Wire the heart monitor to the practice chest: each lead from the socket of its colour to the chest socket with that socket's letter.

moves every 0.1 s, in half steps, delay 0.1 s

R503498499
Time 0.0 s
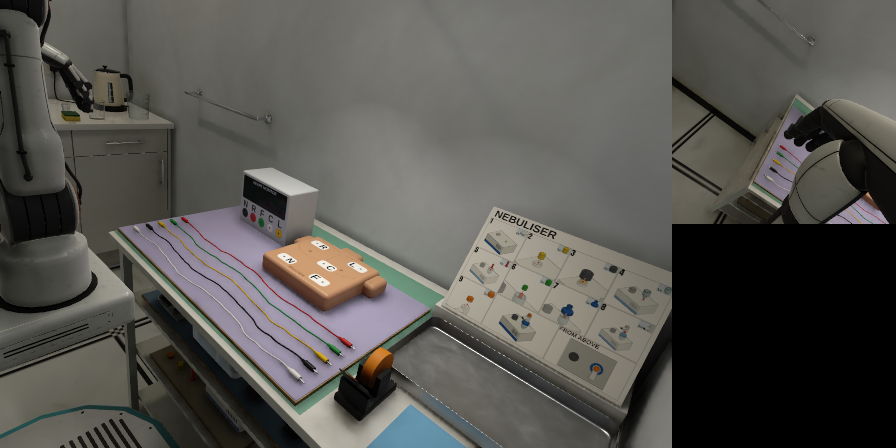C524 R316566519500600500566499575136t521485675i530648677m506649678r482650673l460647646e371503418

B499495500
B495482500
B491467501
B488456501
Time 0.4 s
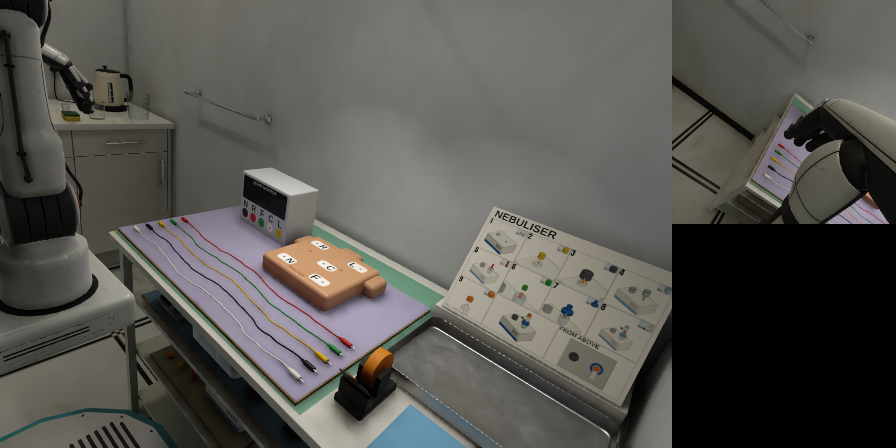C524 R318566516501600500566500575136t521485675i530648677m506649678r482650673l460647646e373503415

B488454501
B490461500
B493474500
B497489500
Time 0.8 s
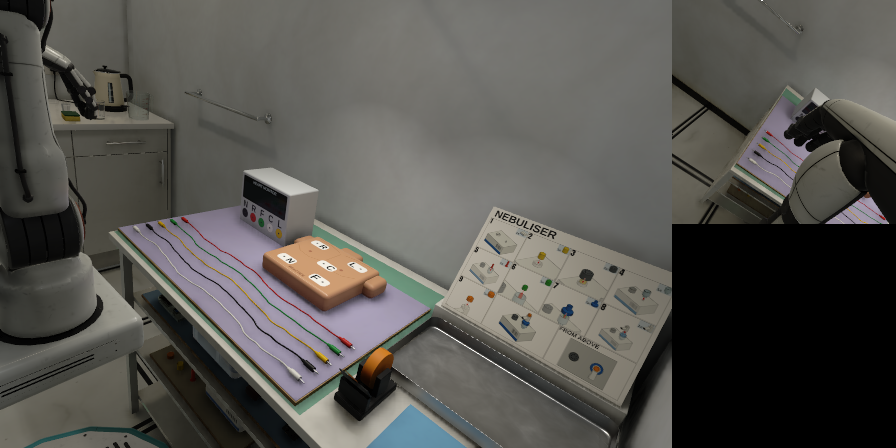C524 R329566499500600501566499575136t521484675i530648677m506649678r482650673l460647646e383503399

R498502504
hold
hold
hold
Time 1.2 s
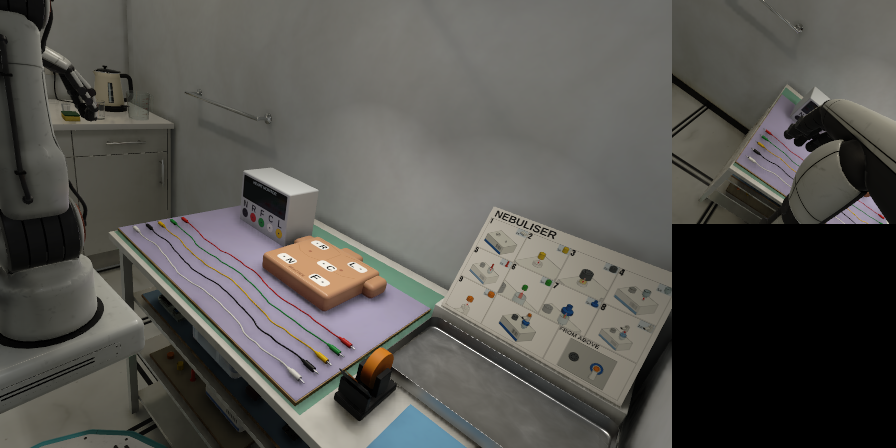C524 R329566498500600500566499575136t521484675i530648677m506649678r482650673l460647646e385503397

hold
Ri499500500m500497500
Ri497500500m500473498r500485502l500497502
Ri494500500m501438479r500441491l502469509
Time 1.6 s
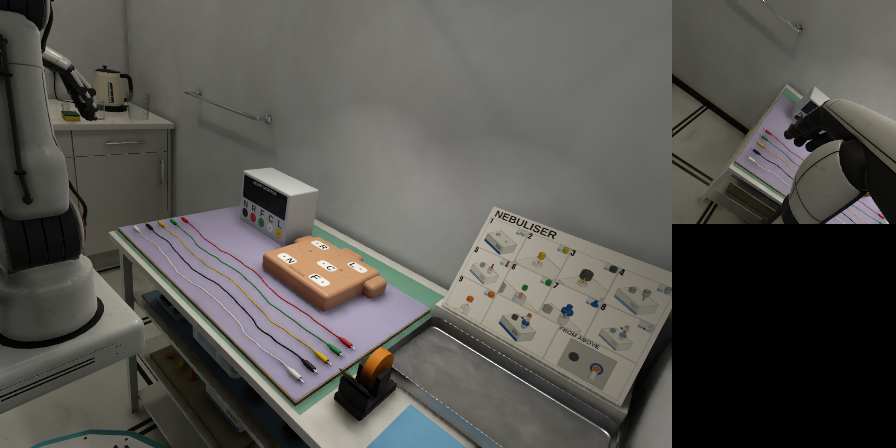C524 R330566498500600500566499575136t521485675i529649677m506647678r482649673l460647646e385503397

Ri493500499m502423446r502416458l509424494
Rm503445439r504430424l510414454
Rm502477457r502468434l506446432
Rr501494465
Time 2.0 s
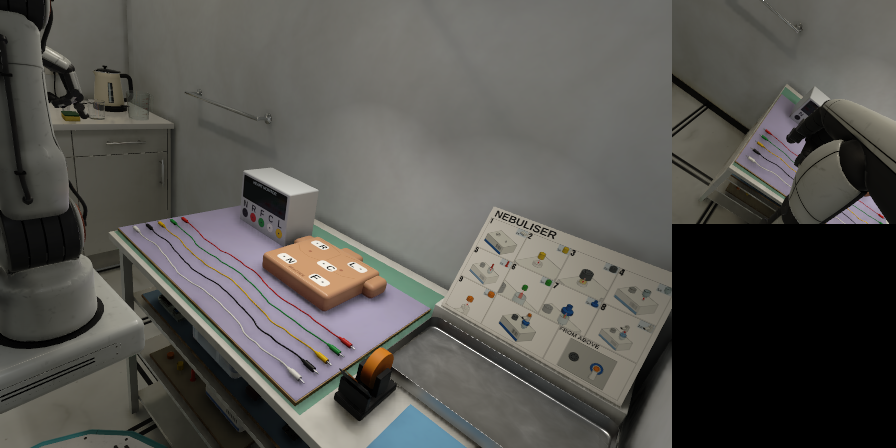C524 R330566498500600500566500575098t521484675i522644678m508564620r485558614l469558622e385503397

Rm500498491r501500491l500501483
Ri500501500m500500493r501500497l501501494
R507506503502500501500t500506501i500496500m500500495
R517518507504500502500t500511501i500490500
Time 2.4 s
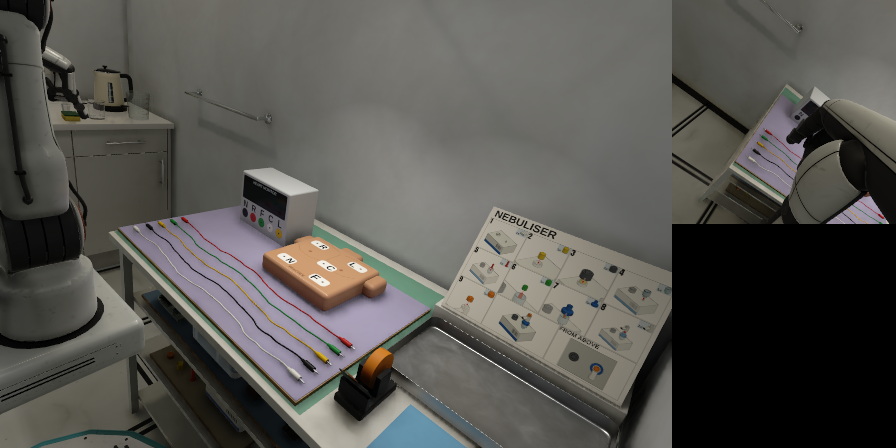C524 R330566498500600501566499575097t521484675i522643678m509562606r486557594l470555587e385503397

R529536514505500504500t500513501i500488500
R539550520508502506500t500513500i500489499
R549562527510502506500t499512500i499488500
R556568532512502507500t499513500i499488500
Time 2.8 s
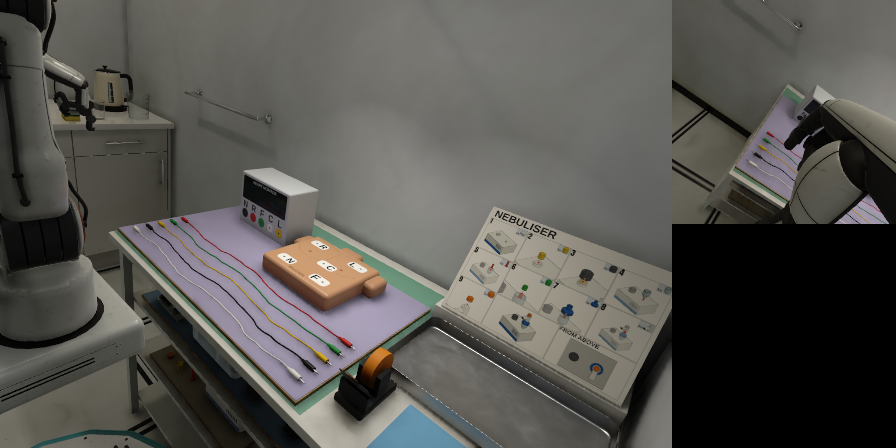C524 R336575502497600505567498574073t522501677i522628678m509562606r486557594l470555585e387503394

R560576533514502508500t500513500i500487500
R560576533515502506500t500512500i500488494
R561576531515502506500t501510499i501488487
R561576531515502506500t501509494i502488480
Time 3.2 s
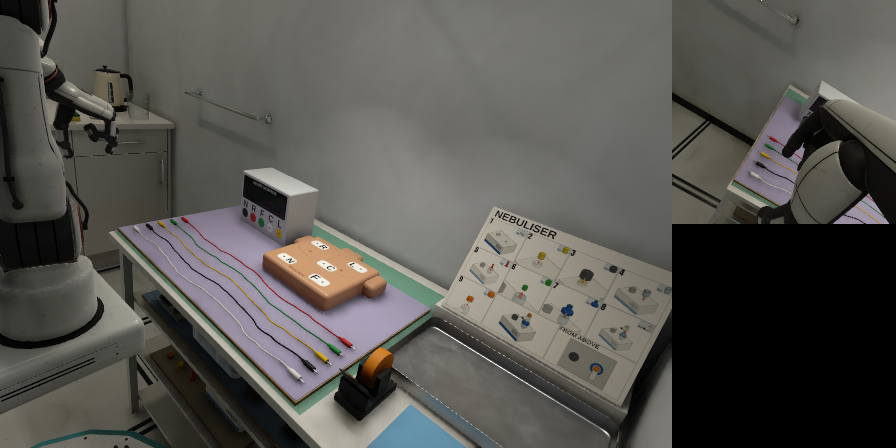C524 R348592511492599513567495574049t521516677i521610674m509562606r486557594l470555585e389503391

R560576533515502506500t500510486i502490485
R560576533515502506500t501509484i502490492
R557572530515502506500t499503491i501490498
R550562525513502505500t501505491i501489500
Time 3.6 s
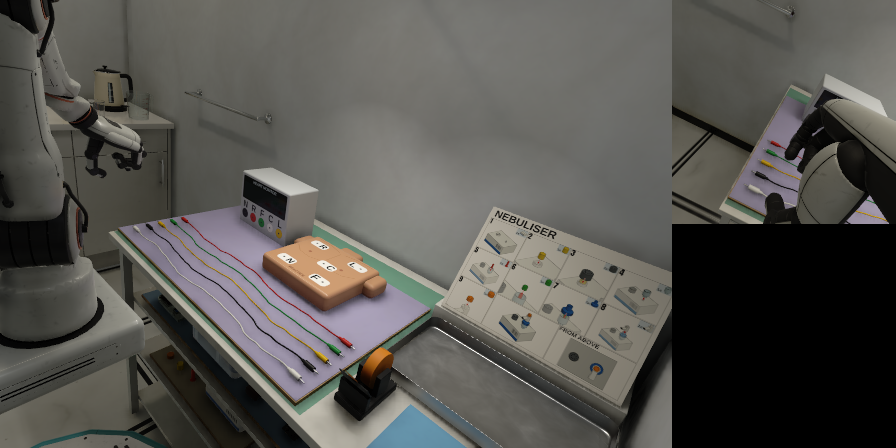C524 R360609519487597522568492573029t523529662i524596657m509562606r486557594l470555585e387503392

R540548519509502504500t501510494i500495500
R527534513508502501500t502511495i500496500
R517518507t501509498
R508506501t501504500
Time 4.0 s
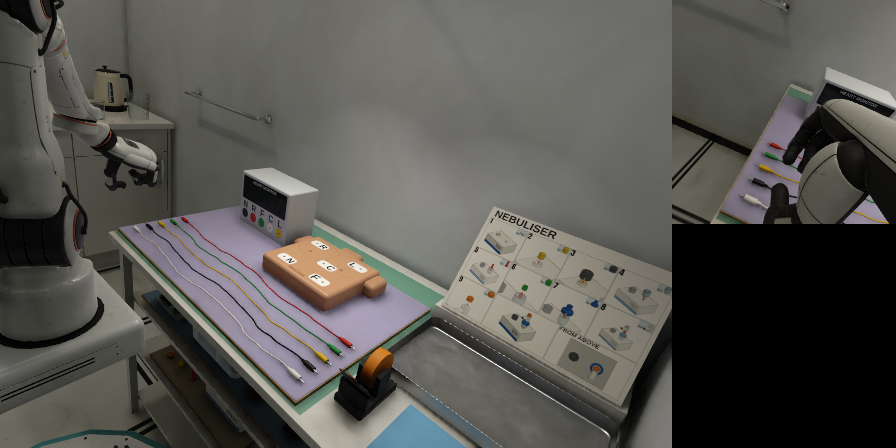C524 R367619523484595528569490572015t524539655i525589657m509562605r486557594l470555585e385503397

hold
Rt500502500
Rt500503500
Rt500500499i500498499
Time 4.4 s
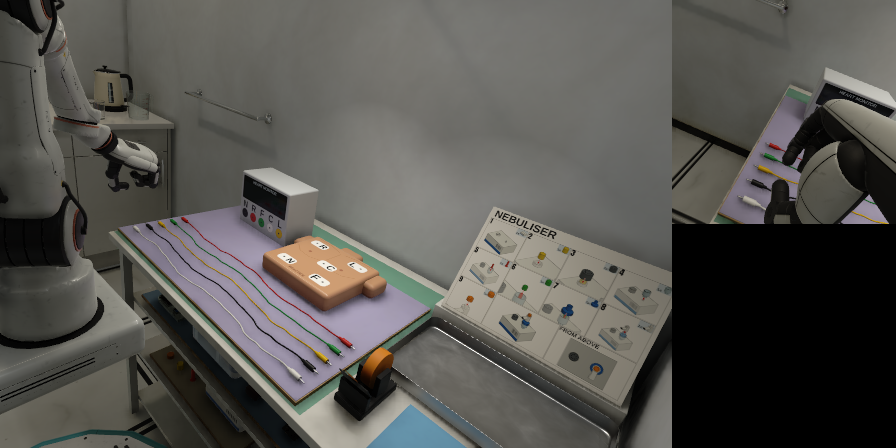C524 R368619523485595529569489572011t524543655i525588657m509562605r486557594l470555585e385503398

Rt501504498i501494498m500500498r500501498l500500498
R503496499t500502500i500499500m500500501r500501500l501500500
Rt501504499i501497499m500500499r500500499l500500499
Rt500500501i500502501m500501501r500500501l500500501
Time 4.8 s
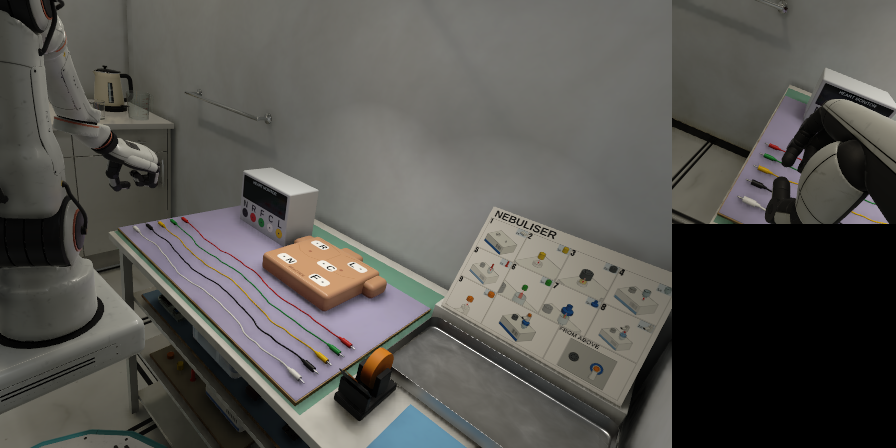C524 R368618523485595529569489572006t525546654i525586656m509561605r486557593l470555584e385503398

hold
Rm500500501
R501500498m500500501
R501508498e500510500
R501524498e500526500
R503540499e499538502
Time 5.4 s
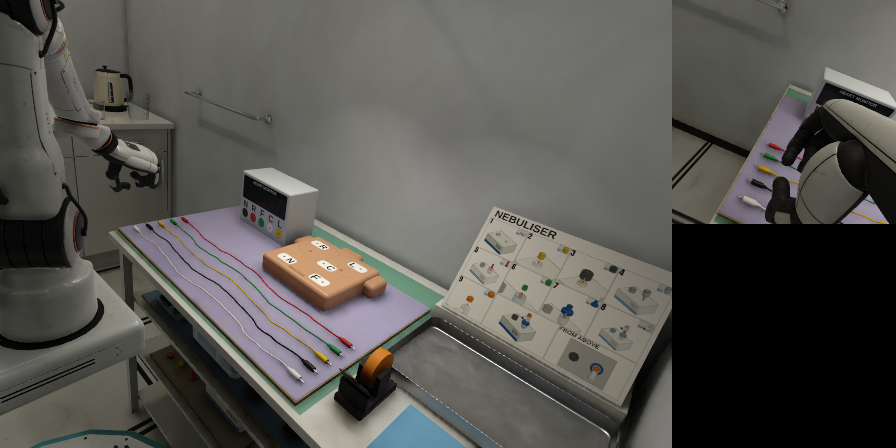C524 R368620523485595529569489572007t525546655i525587657m509562605r486557593l469555585e385504398

R503550499e498542506
R501550498e498542506
R501544498e499542502
R501538498e501540498
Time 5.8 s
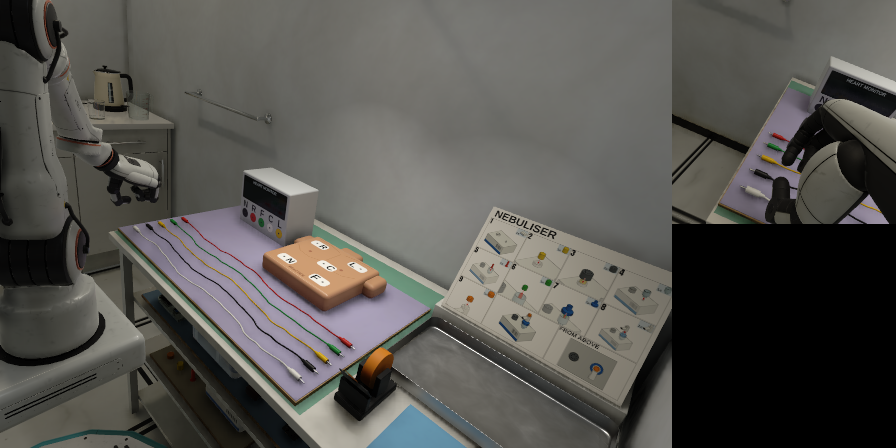C524 R368631523485595528569489572008t525546655i525587657m509562605r486557593l469555585e385512399

R503536499e501542498
R503538499e501542498
R501534498e502542494
R501522498e504536491
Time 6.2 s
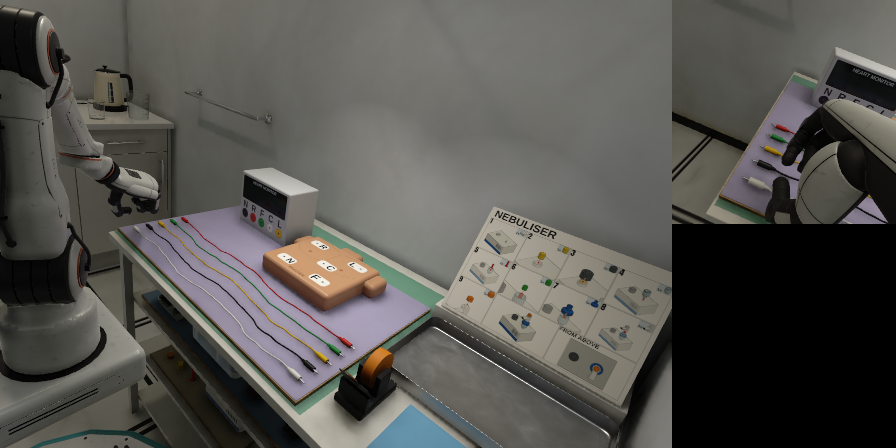C524 R368640523485595529569489572008t525546655i525587657m509562605r486557593l469555585e385522399

hold
hold
hold
hold
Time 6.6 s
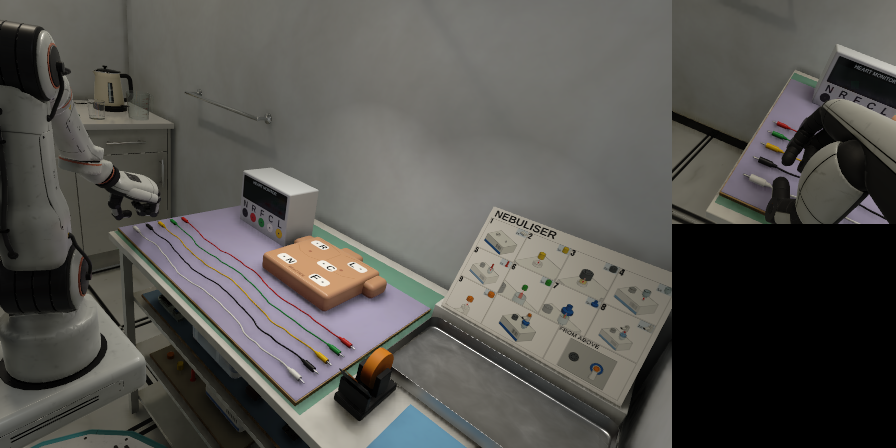C524 R368641523485595529569489571008t525546655i525587657m509562605r486557593l469555585e385526398

hold
R500512506
R497526514
R495536522
R495538522
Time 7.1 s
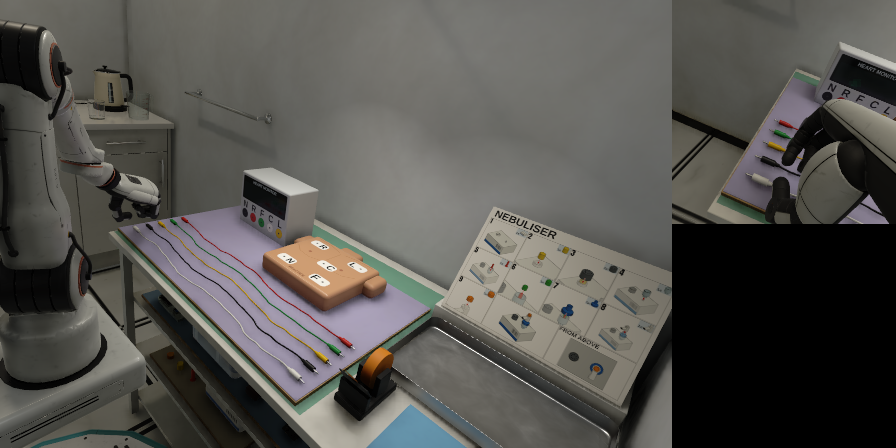C524 R367644525485595528569489572008t525546655i525587657m509562605r486557593l469555585e384526402

R497536518
R497530514502498501500
R500526506
R500522500
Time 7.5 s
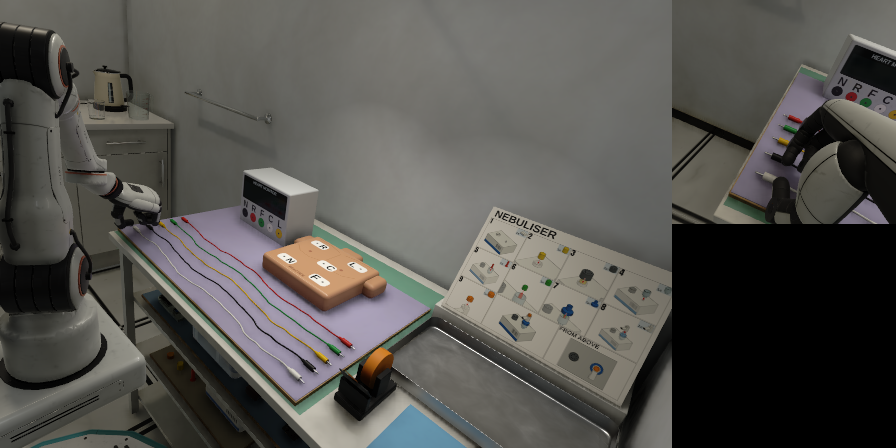C524 R366652530485595528569490572008t525546655i525587657m509562605r486557593l469555585e381527411

R501518498
R501514498
R501514498
R501510498
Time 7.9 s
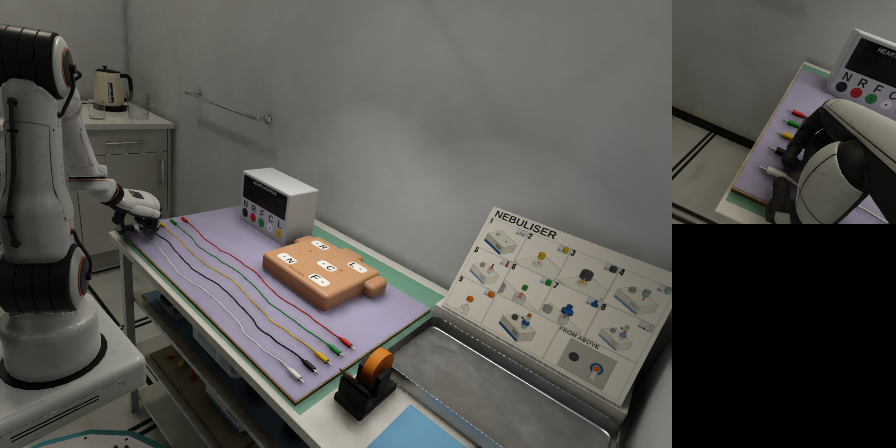C524 R366657530484595529568489572008t525546655i525587657m509562605r486557593l469555585e380528415

R500504500
hold
hold
hold
